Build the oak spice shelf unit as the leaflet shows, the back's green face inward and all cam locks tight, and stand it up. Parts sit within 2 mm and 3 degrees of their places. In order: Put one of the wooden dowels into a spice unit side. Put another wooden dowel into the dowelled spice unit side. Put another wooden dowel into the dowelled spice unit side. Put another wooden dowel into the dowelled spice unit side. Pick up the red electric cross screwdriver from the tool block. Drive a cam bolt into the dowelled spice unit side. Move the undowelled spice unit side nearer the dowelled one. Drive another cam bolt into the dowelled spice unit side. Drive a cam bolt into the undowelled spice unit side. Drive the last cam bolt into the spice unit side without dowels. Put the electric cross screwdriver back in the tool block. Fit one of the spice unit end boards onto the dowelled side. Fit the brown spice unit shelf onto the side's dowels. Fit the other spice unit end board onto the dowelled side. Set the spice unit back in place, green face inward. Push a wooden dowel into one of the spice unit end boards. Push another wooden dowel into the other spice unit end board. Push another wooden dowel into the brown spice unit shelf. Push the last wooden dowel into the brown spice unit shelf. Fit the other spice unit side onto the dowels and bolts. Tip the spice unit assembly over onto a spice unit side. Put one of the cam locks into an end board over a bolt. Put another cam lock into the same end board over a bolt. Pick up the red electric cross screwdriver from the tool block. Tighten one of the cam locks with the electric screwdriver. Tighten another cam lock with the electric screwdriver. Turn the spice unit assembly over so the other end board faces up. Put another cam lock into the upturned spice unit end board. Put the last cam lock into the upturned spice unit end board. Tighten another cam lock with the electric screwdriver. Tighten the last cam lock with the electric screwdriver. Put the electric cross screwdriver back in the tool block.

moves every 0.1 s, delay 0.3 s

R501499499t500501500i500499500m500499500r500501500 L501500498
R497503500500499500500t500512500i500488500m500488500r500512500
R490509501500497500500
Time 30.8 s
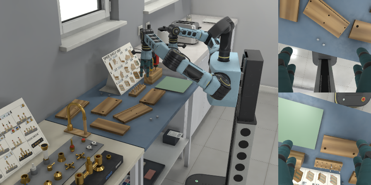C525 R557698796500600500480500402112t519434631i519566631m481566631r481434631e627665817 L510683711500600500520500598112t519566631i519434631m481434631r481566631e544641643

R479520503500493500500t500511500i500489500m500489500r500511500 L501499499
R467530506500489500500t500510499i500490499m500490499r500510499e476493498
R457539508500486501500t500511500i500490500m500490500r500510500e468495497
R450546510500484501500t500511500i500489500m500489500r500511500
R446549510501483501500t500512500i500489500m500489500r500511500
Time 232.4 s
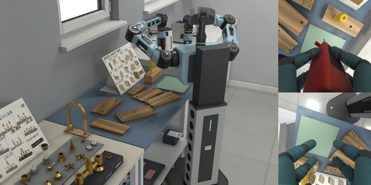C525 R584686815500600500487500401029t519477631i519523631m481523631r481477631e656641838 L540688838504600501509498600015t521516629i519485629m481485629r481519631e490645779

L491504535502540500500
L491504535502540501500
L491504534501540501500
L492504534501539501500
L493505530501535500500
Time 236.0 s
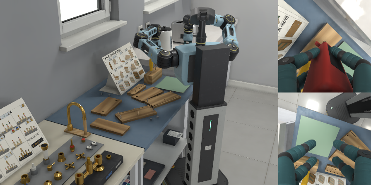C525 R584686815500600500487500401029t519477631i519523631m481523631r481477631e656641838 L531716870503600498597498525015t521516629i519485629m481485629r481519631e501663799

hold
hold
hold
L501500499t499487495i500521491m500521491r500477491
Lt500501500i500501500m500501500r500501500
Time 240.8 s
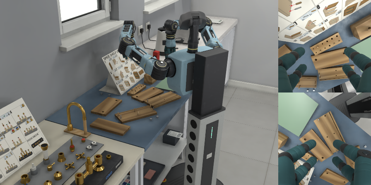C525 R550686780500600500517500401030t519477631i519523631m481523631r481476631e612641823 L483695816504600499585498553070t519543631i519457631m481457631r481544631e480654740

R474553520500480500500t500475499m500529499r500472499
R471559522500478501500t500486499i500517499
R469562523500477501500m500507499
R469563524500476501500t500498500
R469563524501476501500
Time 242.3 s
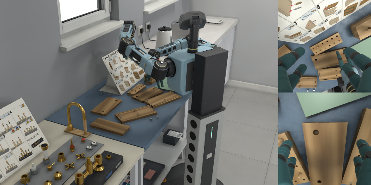C525 R525743799500600500573500431112t518434631i519566631m481566631r481435631e594672827 L483695815504600499585498553070t519543631i519457631m481457631r481544631e480654740

hold
hold
hold
R501506499
R501513499
R501521498
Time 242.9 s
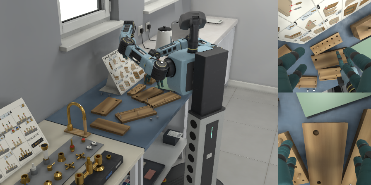C525 R525743799500600500573500432112t518434631i519566631m481566631r481435631e595672827 L483695815504600499585498553070t519543631i519457631m481457631r481544631e480654740

R502525499
R502524499
R501520499e498507499
R501517499
R501514499
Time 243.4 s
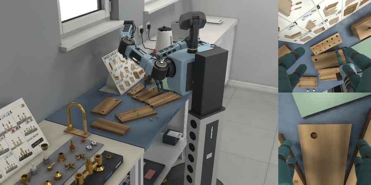C525 R525750799500600500573500432112t518434631i519566631m481566631r481435631e594675827 L483695815504600499585498553070t519543631i519457631m481457631r481544631e480654740

R501509499
hold
hold
hold
Rt500505500i500495500m500495500r500505500
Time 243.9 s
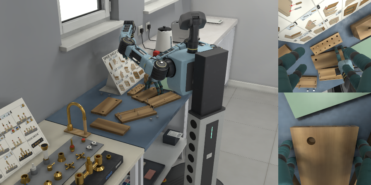C525 R525757799500600500573500432112t518434631i519566631m481566631r481435631e593678826 L483695815504600499585497553070t519543631i519457631m481457631r481544631e480654740

hold
Rr500505500
Rt500501500i500499500m500499500r500501500
Rt500513504i500479505m500479505r500521505
Rt500527504i500458503m500458503r500541503
R501498500t500537502i500443498m500444498r500556497
R501493500
R501484500m500444497
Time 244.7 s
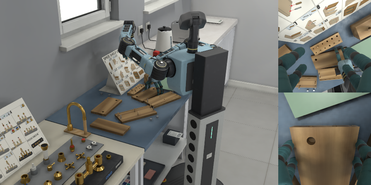C525 R525757799500600500573500432106t518439632i519561632m481561632r481439632e593678826 L483695815504600499585498553070t519543631i519457631m481457631r481544631e480654740

R501469499r500554497
R501456499
R501444499
R501437499
R501433499
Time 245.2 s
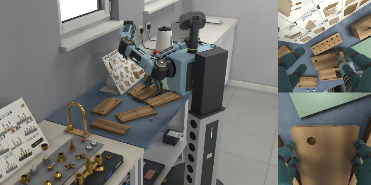C525 R525751799500600500573500432104t519441632i519561632m481561632r481441632e593676826 L483695815504600499585497553070t519543631i519457631m481457631r481544631e480654740

R501432499
R500431499
R500431500
R501431500
R501432499
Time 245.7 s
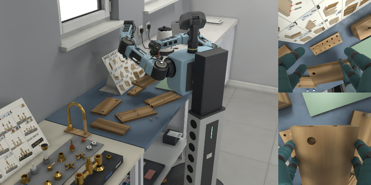C525 R525724799500600501573500432104t519441632i519561632m481561632r481441632e596665827 L483695815504600499585497553070t519543631i519457631m481457631r481544631e480654740

R501437499
R501445499
R501457499
R501469499
R501482499
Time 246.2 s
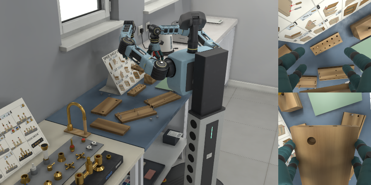C525 R525697799500600500573500432104t519441632i519561632m481561632r481441632e597653824 L483695815504600499585498553070t519543631i519457631m481457631r481544631e480654740

hold
hold
hold
B499500501
B491501509
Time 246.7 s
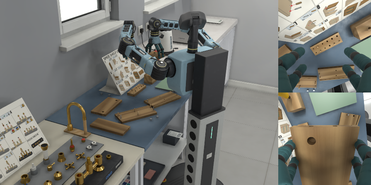C525 R525687799501600500573500432104t519441632i519561632m481561632r481441632e596648821 L483695815504600499585498553070t519543631i519457631m481457631r481544631e480654740

B477501523
B461502538
R504496492500500501500 B450502548
B445502553
B446501553
B454501546
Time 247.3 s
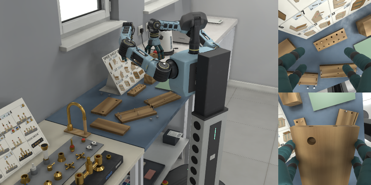C525 R525687789501600500577499436104t519441632i519561632m481561632r481441632e595648814 L482696803504600498581498558070t519543631i519457631m481457631r481544631e484654726

R499501506 B467501533
B483501517
hold
hold
hold
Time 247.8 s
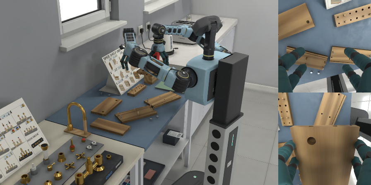C525 R530686754500600501587500451104t519441632i519561632m481561632r481441632e593649793 L485695761504600500570497571070t519543631i519457631m481457631r481544631e499654688

hold
hold
hold
hold
hold
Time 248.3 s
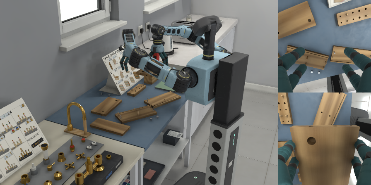C525 R529687754501600500587500451104t519441632i519561632m481561632r481441632e593648792 L484696760504600500570498572070t519543631i519457631m481457631r481544631e499654686

R505501504498502501500 L502498498t500491500i500510500m500509500r500491500
R510504509495504503500 L504497495t500487500i500513500m500513500r500488500
R516510521492507504500 L504496495t500488500i500513500m500512500r500488500
R520516532488510506500 Lt500488500i500512500m500512500r500488500
R523522544485513507500 Lt500495500i500505500m500505500r500490500
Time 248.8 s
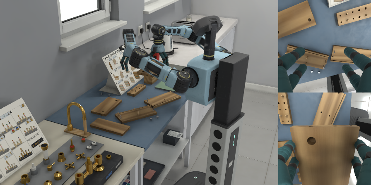C525 R529687754500600500587500451104t519441632i519561632m481561632r481441632e593649793 L484695760504600500570498572067t519541631i519458631m481458631r481542631e500654686

R525526551483515507500 L502500500t500495500i500504500m500505500r500495500
R526528554482516507500 Lt500499500i500501500m500501500r500499500
R527529554482516508500 L503499499501500500500t500493499i500511498m500511498r500490498
R527529553482516508500 L505498502503500497500t500499500i500503500m500503500r500498500
R527529552482516508500 L509497506505501492500t500493499i500510498m500511498r500489498
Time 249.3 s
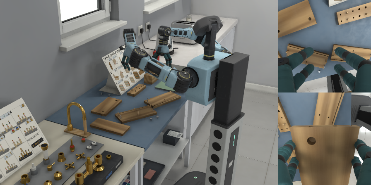C525 R536695768491598484579497439104t519441632i519561632m481561632r481441632e610658807 L485695759504600500570497572038t519526631i519472631m481472631r481526631e499653685

R525527548483515507500 L516496512509501484500t500502501i500498501m500498501r500502501
R521524543485514506500 L522495518514502478500
R516518533489511505500 L527494523517502472500r500505501
R511512523493508503500 L529493526519503469500
R507506512 L531493528520503467500m500499500
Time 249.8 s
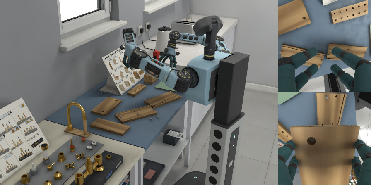C525 R547707790474589462563486424104t519441632i519561632m481561632r481441632e636672814 L488694761512599505570488571024t519520630i519480630m481480630r481519630e499655685

L532493528520503466500
L531494527519502467500
R500498498500500501500 L528495524517502470500
R500498498 L522496518514501476500
L516497512510501483500
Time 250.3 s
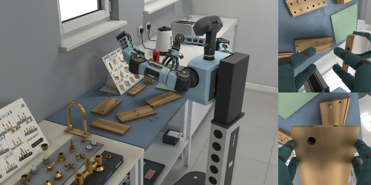C525 R551713800466583456556480419104t519441632i519561632m481561632r481441632e646676813 L501691774552581528557443559032t519524631i519476631m481476631r481524631e497664687

L509498506506500490500
hold
L502499499
hold
hold
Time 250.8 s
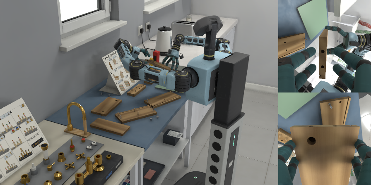C525 R551713800465583456556481419104t519441632i519561632m481561632r481441632e646676813 L510689782575554539536418545032t519524631i519476631m481476631r481524631e497674690

hold
hold
hold
R500498497 L500499497
hold
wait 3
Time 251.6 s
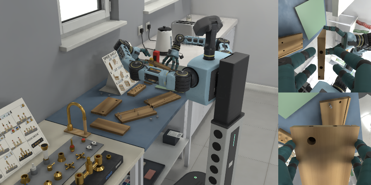C525 R551713800465583456556480419104t519441632i519561632m481561632r481441632e646676813 L510689782575552539534417544032t519524631i519476631m481476631r481524631e497674690

L505505500501501500500
Ri500443497r500553497 L511511503502501499500
L520518507502501499500
L526521511502501499500
L532523514
L534522515
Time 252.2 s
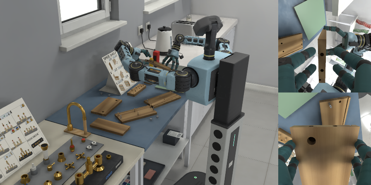C525 R551713800465583456556481419104t519441632i519561632m481561632r481441632e646676813 L512691783576552539534417543032t519524631i519476631m481476631r481524631e497675690

L530519513
L524514509
L517510506
L513508504
L508505502
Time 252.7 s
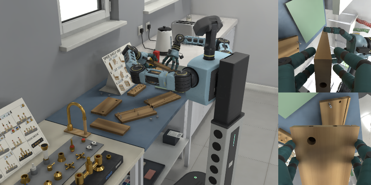C525 R551713800465583456556481419104t519441632i519561632m481561632r481441632e646676813 L525700790577551539534416542032t519524631i519476631m481476631r481524631e499681693

hold
hold
hold
hold
Lt500494500i500505500m500505500r500495500
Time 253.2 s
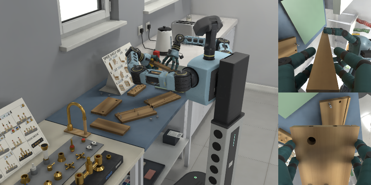C525 R551713800465583456556481419104t519441632i519561632m481561632r481441632e646676813 L529703792577551539534416542032t519524631i519476631m481476631r481524631e500683694

hold
Lt500494500m500505500r500495500
Lt500494500i500505500m500505500r500495500
Lt500494500i500505500m500505500r500495500
Lt500494500m500505500r500495500
Lt500494500i500505500m500505500r500495500
Lt500499499i500499500m500502500r500495500
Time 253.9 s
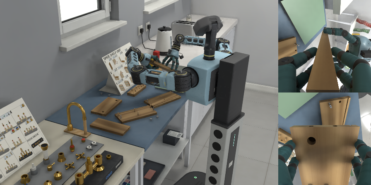C525 R551713800465583456556481419104t519441632i519561632m481561632r481441632e646676813 L529703792577551540534416542020t519517631i519481631m481481631r481519631e500683694

Li500500499m500500499r500495500
Lt500491496i500511496m500511496r500491496
Lt500480491i500528487m500527487r500475487
Lt500472484i500540474m500540474r500463474
Lt500470482i500542471m500542470r500461471
Li500541471
hold
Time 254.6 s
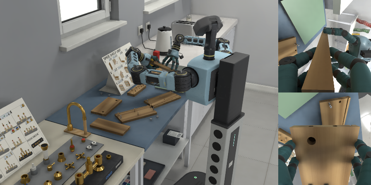C525 R551713800466583456556480419104t519441632i519561632m481561632r481441632e646676813 L529703792577551540534416542010t519511631i519485631m481486631r481512631e500683694

hold
Rt500517503i500471504m500471504r500527503
Rt501500500i500501500m500499500r500499500
Rt500498500i500502500m500502500r500498500
Rt500497500i500502500m500502500r500497500
R500500498500500500500
R500500498
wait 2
R502495500
R505488504
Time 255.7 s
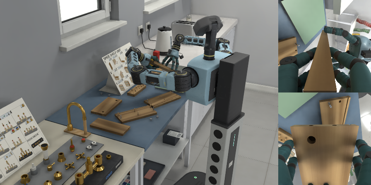C525 R551712800465583456556480419111t519437632i519564631m481564632r481437632e646676813 L529703792577551539534416542009t519511631i519486631m481486631r481511631e500683694

R510478510 L499496496500497500500
R514468515t500498500i500501500m500501500r500498500 L496492491499493501500t499472483r500461470e490494486
R515465516m500502500 L492485483497486503500e481485470
R513468514t500498500i500502500e502489499 L487477475495479505500e477477455
R509478509r500499500 L482472466493472507500
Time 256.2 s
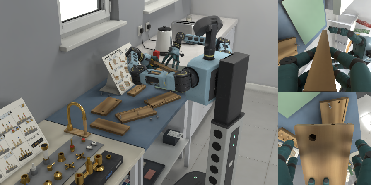C525 R553708802465583456556480419111t519437632i519564632m481564632r481437632e646676813 L529703791576551541534416543009t519511631i519486631m481486631r481511631e500682694

Rt500499500 L479468461492467508500
L477472457491465507500
L476478455490464506500
L475486454488463504500
L473493453487463504500
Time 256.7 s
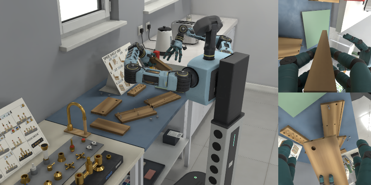C525 R557698807465583456556480419112t519434632i519566631m481566632r481434632e648672813 L522693780551562559523423560009t518511631i519486631m481486631r481511631e491672674

L472497452486463503500
L471498452486463502500
L471498452486463501500
L471498453486463499500e509485477
L470499453486463497500e509486481
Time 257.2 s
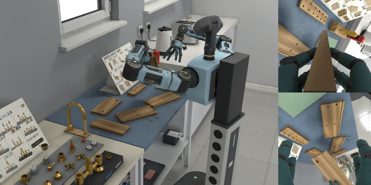C525 R557698807466583456556480419112t519434631i519566631m481566632r481434632e648672813 L510689761512575565489436576009t518511631i519486631m481486631r481511631e491658652

L469499453486462496500e507490484
L469499453486462495500e506493487
L469499453486462494500
L469499453487463492500
L469499453489463491500
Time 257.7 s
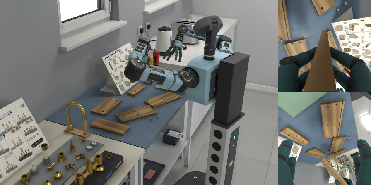C525 R557698807466583456556480419112t519434631i519566631m481566632r481434632e648672813 L496689741483586548446451569009t518511631i519486631m481486631r481511631e495653640

L469499452490463490500
L469498452491462489500
L469500453491462488500
R501499499 L469503454492462487500e502504490
L470508455494462487500t500472484e502506489
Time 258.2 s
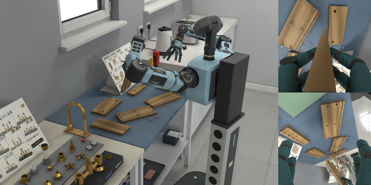C525 R557698807466583456556480419112t519434631i519566631m481566632r481434632e648672813 L483690721476595522412469536009t518511631i519486631m481486631r481511631e497653634

L471515456496462487500
L473521458497464487500
L474524461498466487500
L479526467499471489500
L486526477499479493500
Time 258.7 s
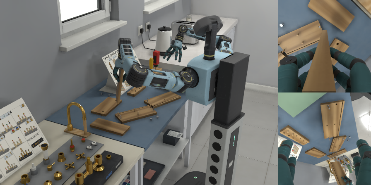C525 R557698807465583456556480419112t519434631i519566631m481566632r481434632e648672813 L470693701488599504402489484009t519511631i519486631m481486631r481511631e498656628

L493526487499488496500
L498524494
L500518498
L501510499
hold
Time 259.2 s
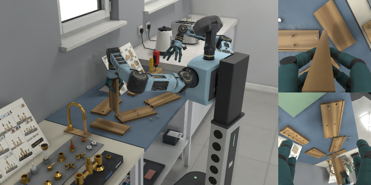C525 R557698807466583456556480419112t519434631i519566631m481566632r481434632e648672813 L463705690500600501412501452009t519511631i519486631m481486631r481511631e498663623

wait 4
R502500500 L502498500
L502498501
hold
hold
L501498500
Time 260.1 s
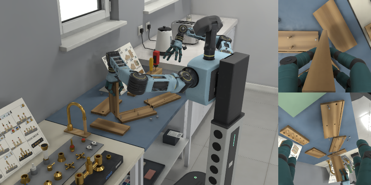C525 R557698807466583456556480419112t519434631i519566631m481566632r481434632e648672813 L463709690501600500412501452009t519511631i519486631m481486631r481511631e498664623

R501499500
Lt500473485i499541470m499541469r499461469
L502498500
L506499504
L512499510501500500500
L517500515
L519500517
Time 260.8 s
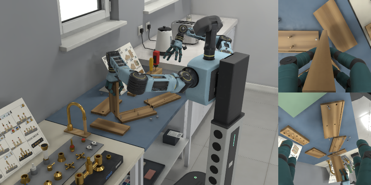C525 R557698807466583456556480419112t519434631i519566631m481566632r481434632e648672813 L463709691501600500412501452009t519511631i519486631m481486631r481511631e498664623

L515501513
L510503508
L505505503
L502505500
L501503499
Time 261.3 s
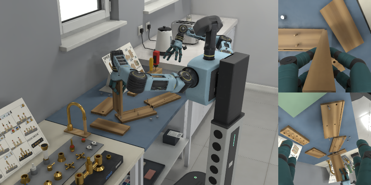C525 R557698807466583456556480419112t519434631i519566631m481566632r481434632e648672813 L469709696500600501412501452009t519511631i519486631m481486631r481511631e497663625

hold
hold
hold
L502500500
L502501500
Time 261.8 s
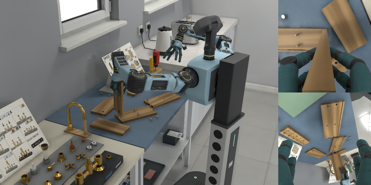C525 R557698807466583456556480419112t519434631i519566631m481566632r481434632e648672813 L470712697501600501412501452009t519511631i519486631m481486631r481511631e497664625

L503503500
L502504499
L502506499e501498499
L501506499
L501506499
L501506499
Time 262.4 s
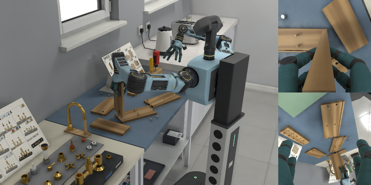C525 R557698807466583456556480419112t519434631i519566631m481566632r481434632e648672813 L470713697501600501412501452009t519511631i519486631m481486631r481511631e497664625

L501507500
L501508500
L500509500
L500509500
L500508500
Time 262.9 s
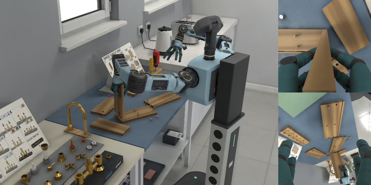C525 R557698807465583456556480419112t519434631i519566631m481566632r481434632e648672813 L470715697501600501412501452009t519511631i519486631m481486631r481511630e497664625

hold
R500500500
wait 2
L501508500
L501511500
L501513500
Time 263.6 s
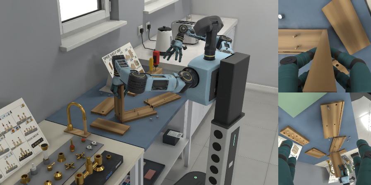C525 R557698807465583456556480419112t519434631i519566631m481566632r481434632e648672813 L470717697501600501412501452009t519511631i519486630m481486631r481511630e497664625

L500514500
L500515500500500499500t500471482i500540472m500540471r500462471
L500516500
L501515500
hold
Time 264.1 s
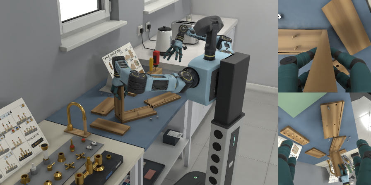C525 R558698807465583456556481419112t519434631i519566631m481566632r481434632e648672813 L470719697500600501412501452009t519511631i519486630m481486631r481511630e497665625

L500513500
hold
hold
L500514500
L500516500
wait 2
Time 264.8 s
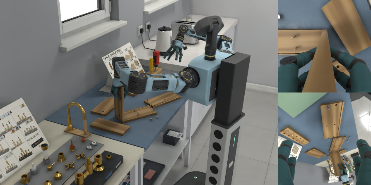C525 R558698807465583456556481419112t519434631i519566631m481566632r481434632e648672813 L470719697500600501412501453009t519511630i519486630m481487631r481511630e497665625

L500515500
hold
hold
L500516500
hold
L500516500
L500516500
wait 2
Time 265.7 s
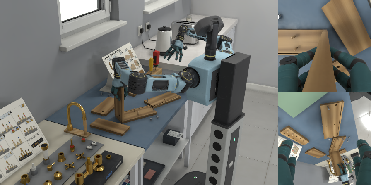C525 R558698807465583456556481419112t519434631i519566631m481566632r481434632e648672813 L471720697500600502412501453009t519511630i519486630m481487630r481512630e497665625

L500517500
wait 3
L498501500500500500500
hold
L498501500
hold
hold
